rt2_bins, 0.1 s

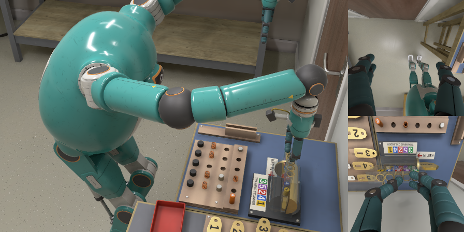R 609 -307 149, 0 4 -100, -6 100 4, 12, tips 0 -15 146, 12 15 147, -12 14 147. L 495 223 203, 0 0 -100, 0 -100 0, 126, tips 0 75 145, 12 -74 147, -12 -74 147. Base. Camera 492 -1180 974, -17 74 -65, 98 22 0

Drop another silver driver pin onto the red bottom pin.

0 128 128 128 128 128 128 227 128 128 128 128 128 128 128 128 128 128 128 128 128 128 128 0 128 128 128 128 128 128 128 128 128 128 128 128
